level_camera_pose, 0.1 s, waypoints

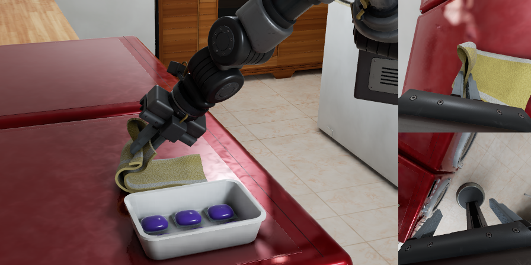R 177 266 1505, 0 100 0, 44 0 90, 110. L -99 470 1005, -63 75 20, 78 59 23, 7. Camera 1523, 1 40 92, 100 -1 0
R544566626500600500544500590110 L475618501437575520578559523007

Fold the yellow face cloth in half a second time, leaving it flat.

R544566626500600500543500590110 L484619502437575523578558523006
